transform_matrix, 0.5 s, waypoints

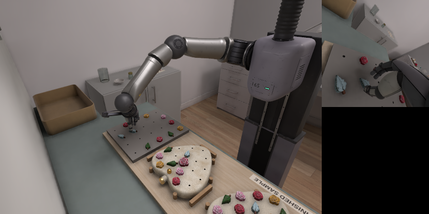R 521 -343 66, -1 0 -100, -64 -76 0, 27, tips 12 19 105, 20 59 106, 5 59 105, -8 34 56. Base. Camera 808 309 569, -49 -71 -51, -81 59 -5
matrix: 0.765 -0.644 -0.005 0.521 -0.644 -0.765 0.000 -0.343 -0.004 0.004 -1.000 0.066; gripper: 0.027; thumb: 0.012 0.019 0.105; index: 0.020 0.059 0.106; middle: 0.005 0.059 0.105; ring: -0.008 0.034 0.056
base: 0.000 0.000 0.000

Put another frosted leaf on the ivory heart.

matrix: 0.766 -0.643 -0.005 0.521 -0.643 -0.766 -0.001 -0.341 -0.003 0.004 -1.000 0.045; gripper: 0.022; thumb: 0.012 0.024 0.105; index: 0.020 0.054 0.106; middle: 0.005 0.055 0.105
